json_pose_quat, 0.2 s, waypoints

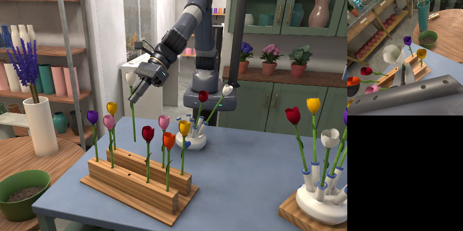R 715 -174 261, 58 -45 -68, -65 -76 -6, 7. Base. Camera 1380 83 516, -90 -18 -41, -20 98 2
{"arm": {"position": [0.715, -0.174, 0.261], "rotation": [0.113, 0.855, -0.330, 0.383], "gripper": 0.007}, "base": [0.000, 0.000, 0.000]}

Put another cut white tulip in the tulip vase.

{"arm": {"position": [0.670, -0.160, 0.265], "rotation": [0.086, 0.855, -0.361, 0.363], "gripper": 0.008}}
